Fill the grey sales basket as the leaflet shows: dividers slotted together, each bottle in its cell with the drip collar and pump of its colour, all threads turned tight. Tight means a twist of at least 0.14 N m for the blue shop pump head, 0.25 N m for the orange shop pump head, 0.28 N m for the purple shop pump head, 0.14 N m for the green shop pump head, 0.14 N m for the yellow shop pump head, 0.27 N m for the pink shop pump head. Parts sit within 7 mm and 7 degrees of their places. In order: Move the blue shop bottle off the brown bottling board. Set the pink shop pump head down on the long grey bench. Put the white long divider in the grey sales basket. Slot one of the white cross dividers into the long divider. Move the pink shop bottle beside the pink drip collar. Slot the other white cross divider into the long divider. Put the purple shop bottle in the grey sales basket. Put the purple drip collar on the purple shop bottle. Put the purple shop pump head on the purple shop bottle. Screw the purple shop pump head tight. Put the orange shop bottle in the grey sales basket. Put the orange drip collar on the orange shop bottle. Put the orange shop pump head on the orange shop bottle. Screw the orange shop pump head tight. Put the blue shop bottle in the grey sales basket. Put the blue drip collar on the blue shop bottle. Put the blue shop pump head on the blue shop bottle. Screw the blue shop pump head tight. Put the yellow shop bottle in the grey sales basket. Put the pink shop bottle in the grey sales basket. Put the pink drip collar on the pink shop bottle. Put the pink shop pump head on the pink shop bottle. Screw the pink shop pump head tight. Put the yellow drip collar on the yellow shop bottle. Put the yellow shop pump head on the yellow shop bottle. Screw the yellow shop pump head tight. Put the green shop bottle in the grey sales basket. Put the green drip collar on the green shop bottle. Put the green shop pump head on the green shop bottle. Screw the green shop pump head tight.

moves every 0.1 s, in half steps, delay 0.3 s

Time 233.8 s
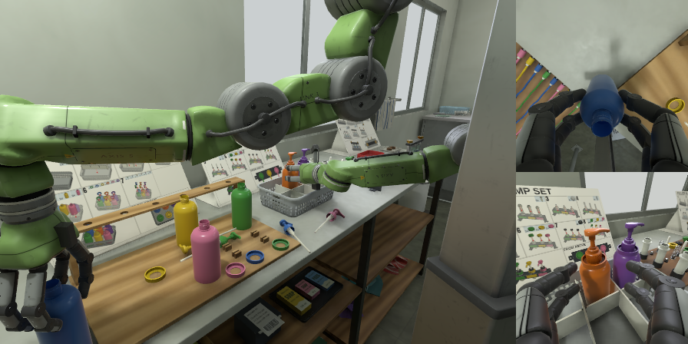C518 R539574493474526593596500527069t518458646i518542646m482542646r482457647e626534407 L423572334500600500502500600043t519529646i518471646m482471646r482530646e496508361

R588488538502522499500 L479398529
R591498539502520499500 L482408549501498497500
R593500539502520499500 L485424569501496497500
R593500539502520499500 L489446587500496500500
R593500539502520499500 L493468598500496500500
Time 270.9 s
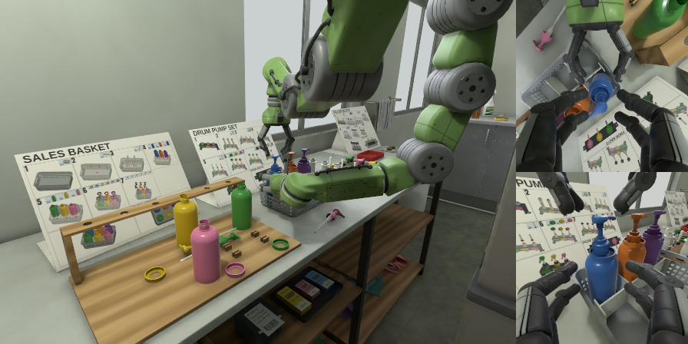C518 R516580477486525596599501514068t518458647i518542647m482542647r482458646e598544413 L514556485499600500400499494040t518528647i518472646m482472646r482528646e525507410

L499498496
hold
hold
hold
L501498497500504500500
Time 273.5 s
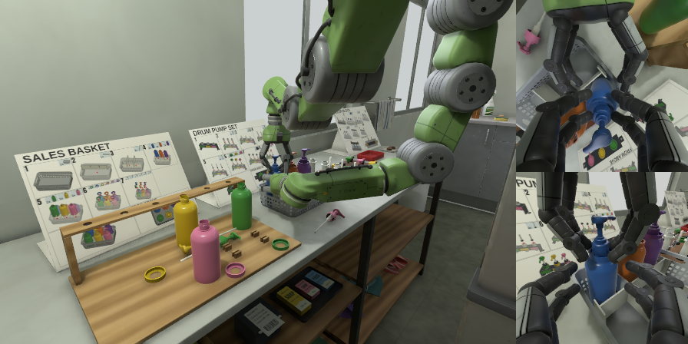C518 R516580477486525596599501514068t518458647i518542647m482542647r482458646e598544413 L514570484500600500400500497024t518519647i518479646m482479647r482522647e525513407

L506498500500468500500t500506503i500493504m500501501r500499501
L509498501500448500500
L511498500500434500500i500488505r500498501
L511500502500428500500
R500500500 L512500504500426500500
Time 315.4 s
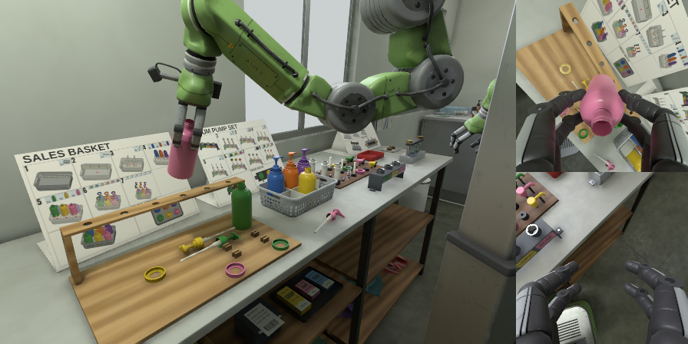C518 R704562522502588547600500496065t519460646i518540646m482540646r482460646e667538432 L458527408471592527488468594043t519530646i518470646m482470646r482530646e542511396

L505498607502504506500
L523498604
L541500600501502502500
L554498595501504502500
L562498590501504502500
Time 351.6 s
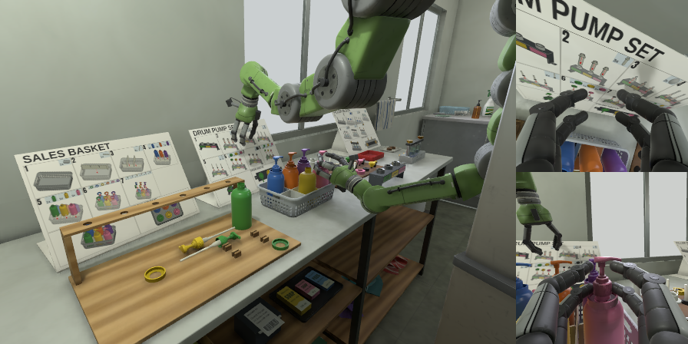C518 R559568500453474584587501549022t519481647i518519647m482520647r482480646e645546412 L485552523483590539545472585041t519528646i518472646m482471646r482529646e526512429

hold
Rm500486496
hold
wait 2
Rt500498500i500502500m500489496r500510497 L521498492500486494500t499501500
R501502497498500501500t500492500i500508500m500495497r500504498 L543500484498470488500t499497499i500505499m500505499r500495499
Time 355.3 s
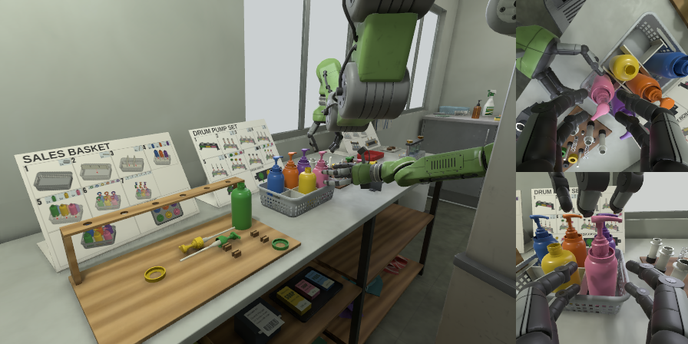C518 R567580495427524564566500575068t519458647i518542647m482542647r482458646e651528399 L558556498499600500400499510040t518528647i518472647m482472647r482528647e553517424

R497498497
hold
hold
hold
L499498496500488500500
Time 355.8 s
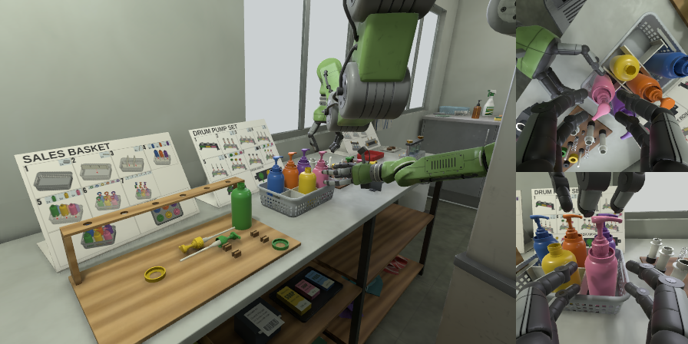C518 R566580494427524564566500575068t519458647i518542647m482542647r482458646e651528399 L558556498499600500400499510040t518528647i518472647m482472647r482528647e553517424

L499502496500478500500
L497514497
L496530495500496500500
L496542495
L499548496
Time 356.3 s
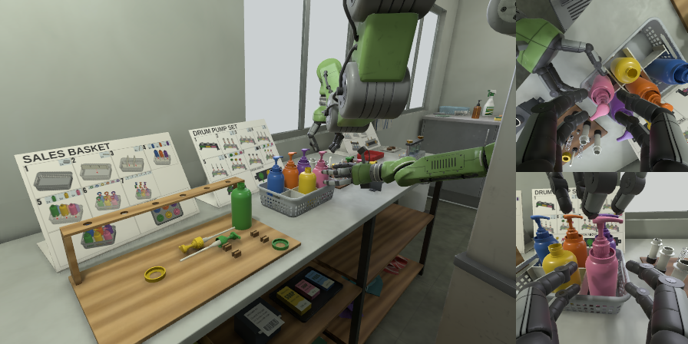C518 R566580494427524564566500575068t519458647i518542647m482542647r482458646e651528399 L558557497499600500400499500040t518528647i518472647m482472647r482528647e553518424

L499546498
L501538497
L501520497
hold
L499498496
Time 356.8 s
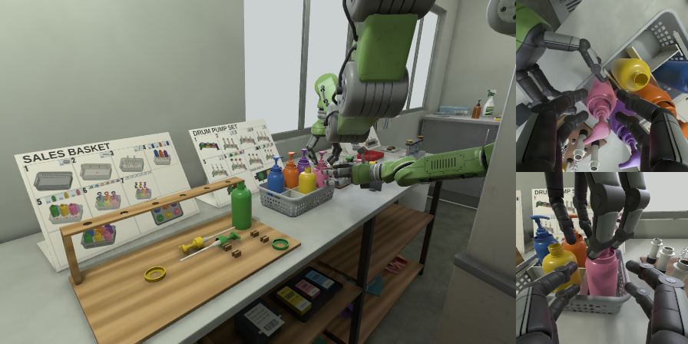C518 R566580494427524564566500575068t519458647i518542647m482542647r482458646e651528399 L558569497499600500400499500040t518528647i518472647m482472647r482528647e553524422

hold
Lt500497500i500503500m500503500r500497500
Lt500495500i500506500m500505500r500495500
Lt500495500r500495500
Lt500495500i500506500m500505500r500495500
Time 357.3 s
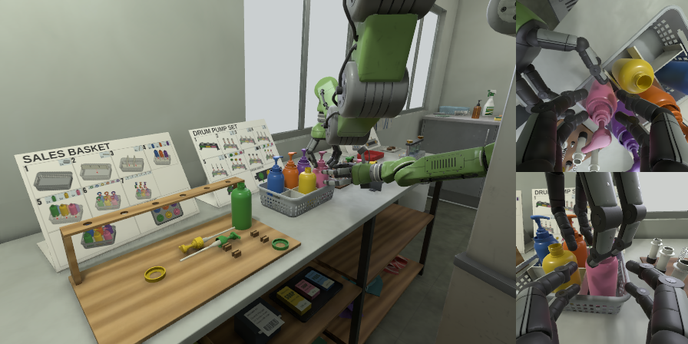C518 R566580494427524564566500575068t519458647i518542647m482542647r482458646e651528399 L558570497499600500400499500039t518527647i518472647m482472647r482528647e553525422

Lt500496500i500504500m500505500r500495500
Lt500497499i500505499m500505499r500495499
Lt500490496i500515494m500515495r500484494
Lt500484494i500524490m500523491r500476490
L499498498500496500500t500487495i500519492m500521491r500478491
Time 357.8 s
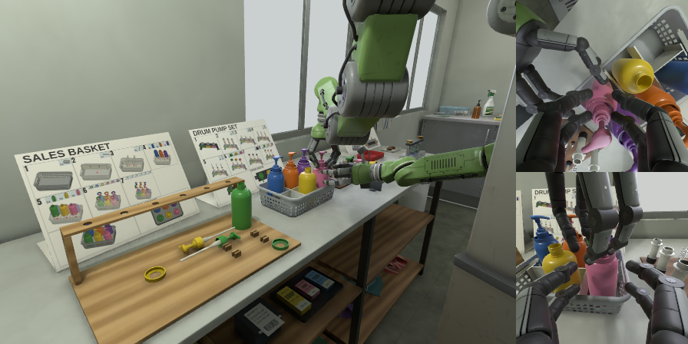C518 R566580494427524564566500575068t519458647i518542647m482542647r482458646e651528399 L558570497499600500400499500024t518520646i518480647m482479647r482521647e553525422

L502498499500484500500t500507504i500489505m500501501r500500501
L506500498500468500500t500510504i500484506
L508500499500448500500
L509500501500432500500t500504501m500503500
L510498503500426500500r500498500e504496505
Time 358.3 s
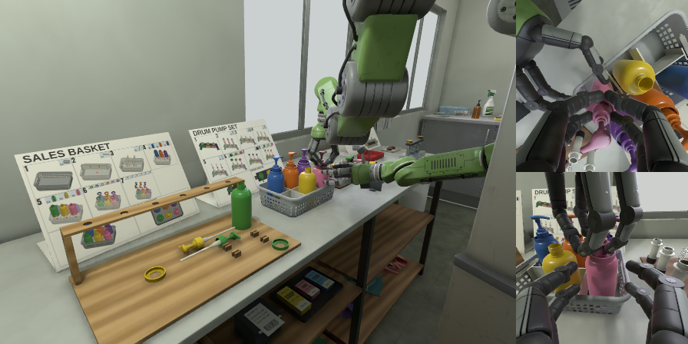C518 R566580494427524564566500575068t519458647i518542647m482542647r482458646e651528399 L558570497499600500401499487012t518515646i518487645m482479647r482520647e553525422

R497500499 L510500503500426500500m500504499
R488504507 L508500505500426500500r500497499
R478508516 L506500506500426500500
R476506522 L505498509500426500500m500504499r500496499
R475508520 L505498509502428499500
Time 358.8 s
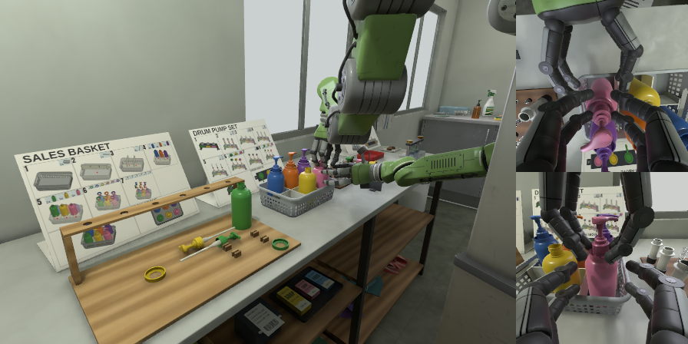C518 R566580494427524564566500575068t519458647i518542647m482542647r482458646e651528399 L561570498499600499426499432022t518519647i518481646m482480647r482521647e554524424

R476508517 L502500506502442499500r500496499
R479506514 L501500502500458500500r500495499
R488504507 L500498500500478500500
Lm500505498
Lr500494498
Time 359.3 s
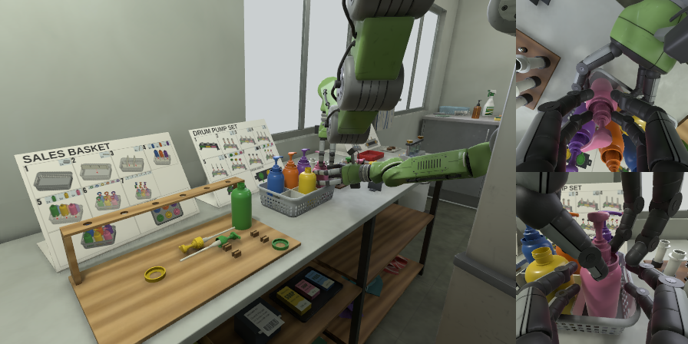C518 R559582501427524564566500575068t519458647i518542647m482541647r482458646e646531407 L562570501500600499483499401022t518519647i518481646m482480647r482521647e555525427

L499500498500500500500
Rt500503500i500497500m500497500r500503500
Rt500508500i500492500m500492500r500509500 Lm500506498r500494498
Rt500505500i500496500m500497500r500504500
Rt500509498i500487498m500487498r500513498 Lr500494498
Rt500517495i500474493m500474493r500527493 L499498498m500507498r500494498
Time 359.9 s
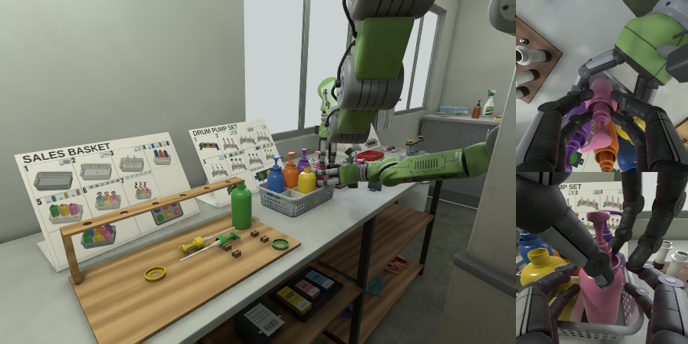C518 R558583501427524564566500575066t519459647i518541647m482540647r482459646e646531407 L562570501500600499486499401022t518519647i518481646m482480647r482520647e555525427

Rt500527491i500461485m500459485r500541485
Rt500527491i500462485m500458483r500544483 L499498498500504500500r500493498
L498498494500520500500m500507498
R501500497t499525492i500464486m500459484r500543484 L497498491502542499500
Rt499524492i500465486m500460484r500542484 L494500489502568499500m500508498r500492498
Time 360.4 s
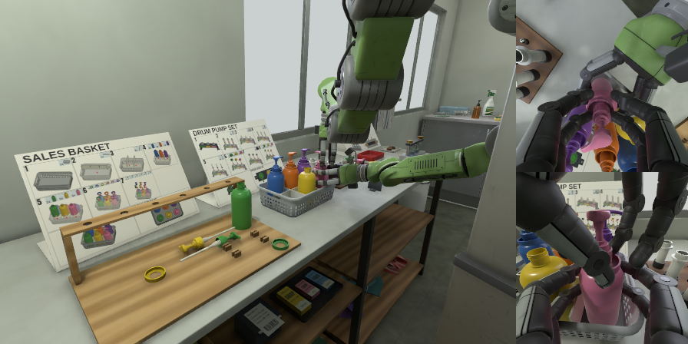C518 R558583501427524564566500575046t519469645i518530645m482534646r482464646e646531407 L562570501500600499485499401022t518519647i518481646m482480647r482520647e555525427

Ri500466487m500461485r500541485 L493500486500588500500
L491500486500596500500
L487500488500600500500
L486500490501598502500r500491498
Rt500523493i500467488m500461486 L485500493500598500500m500509498
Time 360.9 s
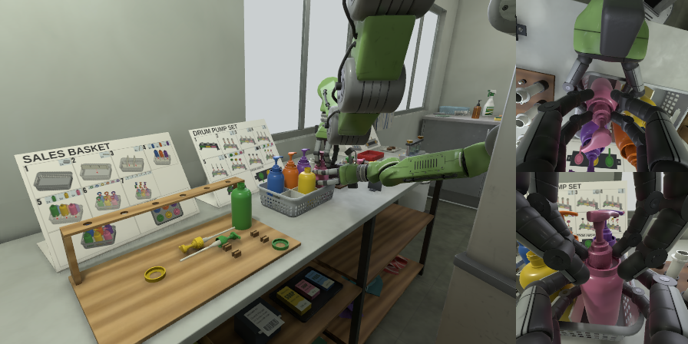C518 R558583501427524564566500575046t519469645i518530645m482534646r482464646e646531407 L561570498500600499427500432022t518519647i518481646m482480647r482520647e554525424

L483500495500598500500
L485500499500598500500
L485500501500598500500
Rm500462486r500540486 L487500505500600500500m500510497
L488500507500598500500
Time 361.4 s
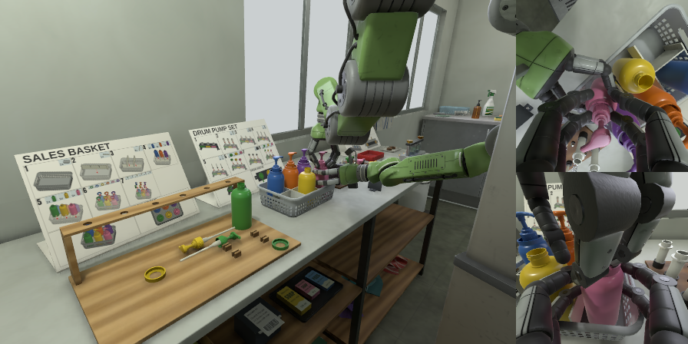C518 R558583501427524564566500575046t519469645i518530645m482534646r482464646e645531407 L557570497500600500402499518022t518519647i518481646m482479647r482519647e552524422

L488500509500598500500m500511497
L491500510502598499500r500491497
L493500511502598499500
L498500511501598502500m500511496
L500500513501598502500m500511496
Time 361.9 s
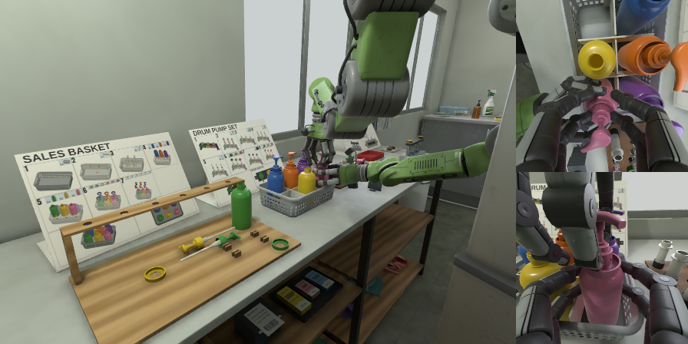C518 R558583501427524564566500575046t519469645i518530645m482534646r482464646e646531407 L553571500500600500457500590022t518519647i518481646m482480647r482519647e551520423

L503500514502598499500m500511496
L504500511502598499500
L508500510500598500500m500511496
L510500509500598500500r500490496
L512500509502598499500
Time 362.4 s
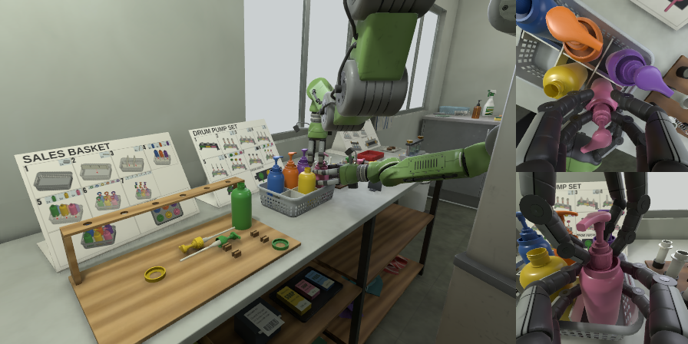C518 R558583501427524564566500575046t519469645i518530645m482534646r482464646e646531407 L554571504501600500547499588022t518519647i518481646m482480647r482520647e551516426

L513498506502598499500
L513498502500598500500m500511497r500489497
L515498499500596500500
L512498498502578499500
L508500497502556499500
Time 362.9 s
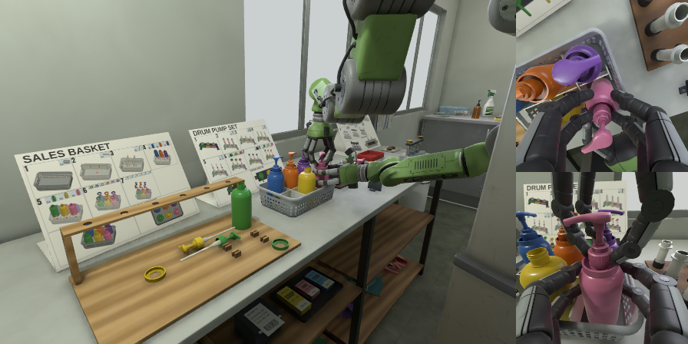C518 R558583501427524564566500575046t519469645i518530645m482534646r482464646e646531407 L557571506501600500597499524022t518519647i518481646m482481646r482521646e552512429

L503500497500530500500r500488496
hold
Lr500487496
hold
Lt500503500i500497501m500507497r500490497
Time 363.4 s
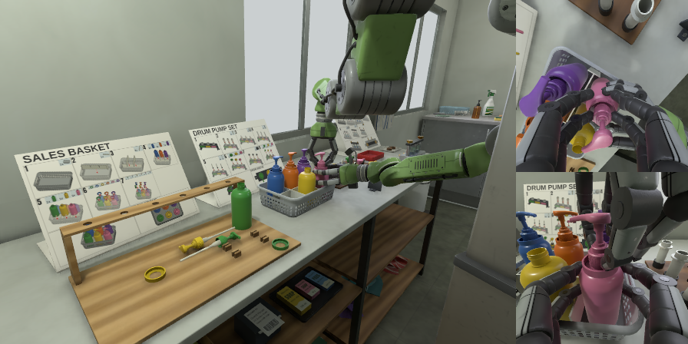C518 R558583501427524564566500575046t519469645i518530645m482534646r482464646e646531407 L559571506501600499596499470022t518519647i518481646m482481647r482521647e553510429

Lt500504500i500496500m500505497r500492497
Lt500504500i500496500m500504497
Lm500504498r500493497
L499496496m500503498
L499482496m500503499r500494498
L500466494m500502499r500495498
L496450484
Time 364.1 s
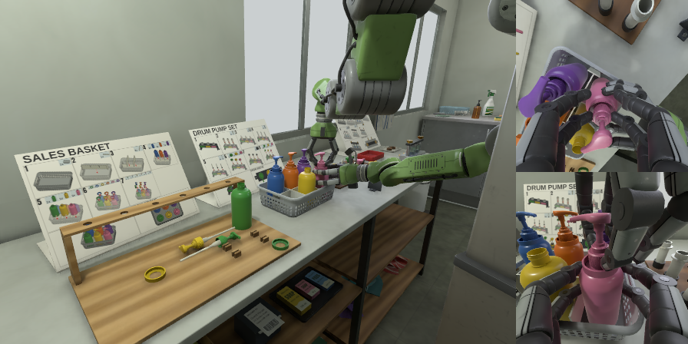C518 R558583501427524564566500575046t519469645i518530645m482534646r482464646e646531407 L559571506501600499596499471031t518524647i518477646m482480646r482521646e553510429

L497444474m500498501r500501500
L497448474m500496502r500506502
L496456478497496499500m500497501r500507502
L497476486497480499500
L499492496498458501500
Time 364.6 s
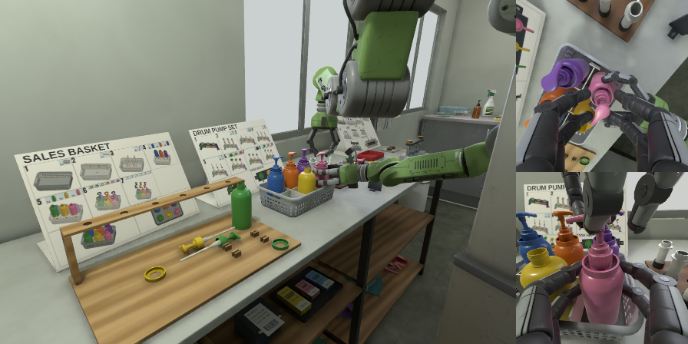C518 R558583501427524564566500575046t519469645i518530645m482534646r482464646e646531407 L558559502501600500596499470031t518524647i518477646m482479646r482518645e553507425

Rt499522493i501467488m501462486 L499500498498432501500
L502500499498412501500
L501500497498402501500
L499498498498402501500
L499498498498402501500
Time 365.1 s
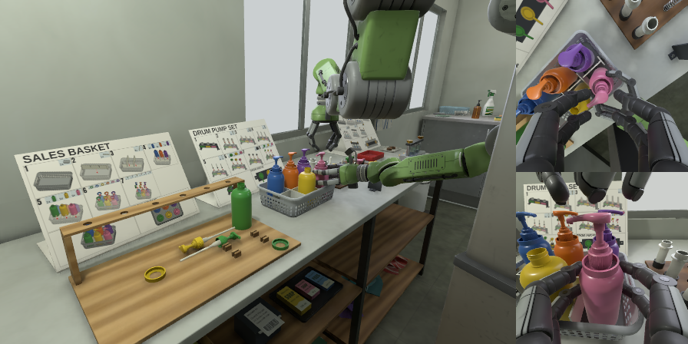C518 R558583501427524564566500575046t519469645i518530645m482534646r482464646e646531407 L558556500501600499598499520031t518524647i518477646m482477647r482523646e552508425

L499498498500402500500
L499500498501402502500
L501500497498402501500
L501498497498402501500
L499498498498404501500
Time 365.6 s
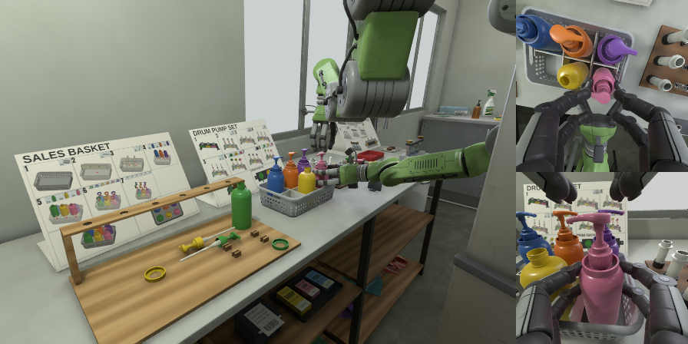C518 R558583501427524564566500575046t519469645i518530645m482534646r482464646e646531407 L558556500501600500542500591031t518524647i518477646m482477647r482523646e553512426

L499500498498404501500
L499500498498402501500
L499498498500402500500
L499498498501402502500e501504502
L501498497498402501500
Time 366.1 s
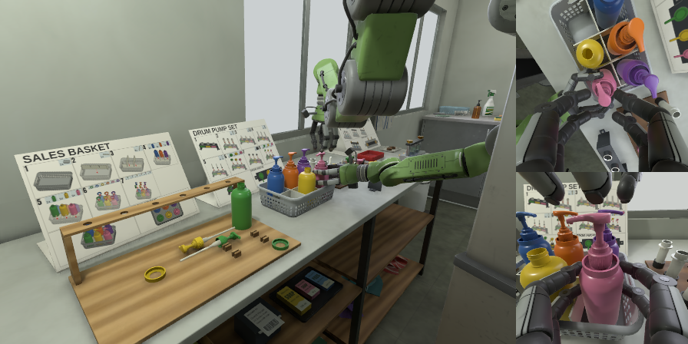C518 R558583501427524564566500575046t519469645i518530645m482534646r482464646e646531407 L558556500501600499452501588031t518524647i518477646m482477647r482523646e553516427

L501500497498402501500e501498502
L499500498498402501500
L499498498500406500500
L499498498500422500500
L499502498500444500500
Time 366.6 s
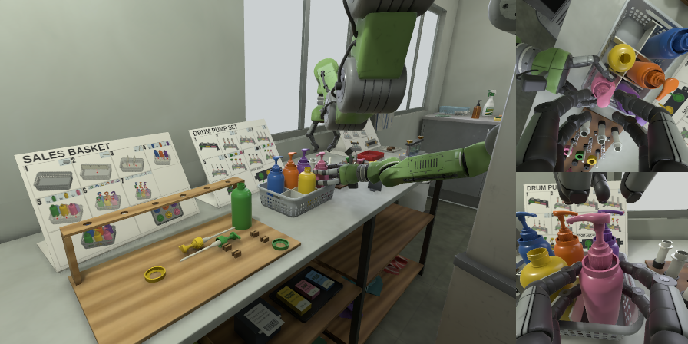C518 R558583501427524564566500575046t519469645i518530645m482534646r482464646e646531407 L558556500501600499401501513031t518524647i518477646m482476647r482523646e553517428

Ri501467488m501462486r501540485 L499516498500472500500
L499532496
L501540497500500500500
L501538497500500500500
L499522498
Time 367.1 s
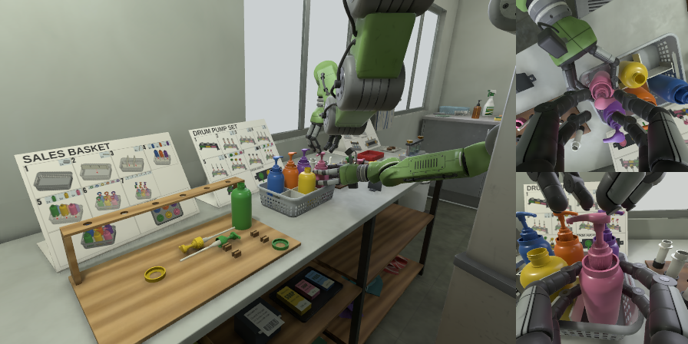C518 R558583501427524564566500575046t519469645i518530645m482534646r482464646e646531407 L558560500501600499405501470031t518524647i518477646m482476647r482523646e553520427

L499506498
hold
hold
hold
hold
L497498499
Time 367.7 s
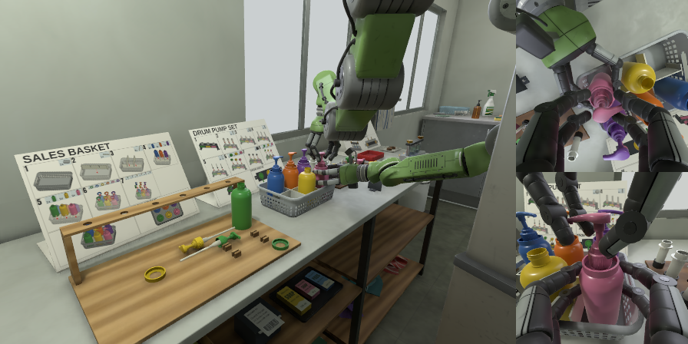C518 R558583501427524564566500575046t519469645i518530645m482534646r482464646e646531407 L558565500501600499405501470031t518524647i518477646m482476647r482523646e553523427

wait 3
L499498498500510500500t500495500i500505500m500505500r500496500
L499498498500522500500
L499500496500534500500t500495500m500505500r500495500
L497500497500544500500t500494500i500505500m500505500r500495500
L497500499500548500500t500494500i500505500m500505500r500496500
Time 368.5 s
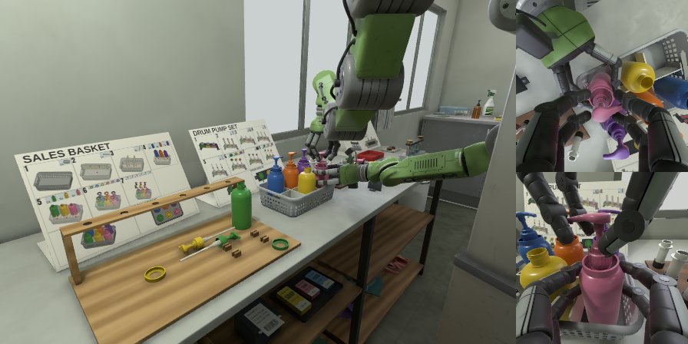C518 R558583501427524564566500575046t519469645i518530645m482534646r482465646e645531407 L558565500501600499403501475027t518522647i518478646m482478647r482522646e553523427

L499500498500552500500t500494500m500505500r500495500
L498498501500568500500t500493499i500505500m500505500r500495500
L496498501500584500500t500494499i500505500m500505500r500495500
L496500499502592499500t500494500i500505500m500505500r500495500
L497500499502594499500t500495500i500505500m500505500r500495500
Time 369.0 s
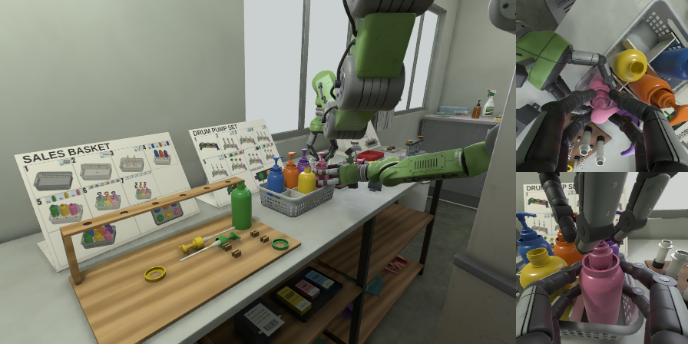C518 R558583501427524564566500575046t519469645i518530645m482534646r482465646e645531407 L557565500501600499401501513014t519515647i518485646m482485647r482516646e552522426

L498500501500594500500t500496500i500505500m500505500r500495500
L498500501500594500500t500496500i500505500m500506500r500495500
L499500503500596500500i500505500r500495500
L499500503500596500500t500489495i500516492m500516492r500485493
L501500502500594500500t499478487i500531480m500531480r500470481
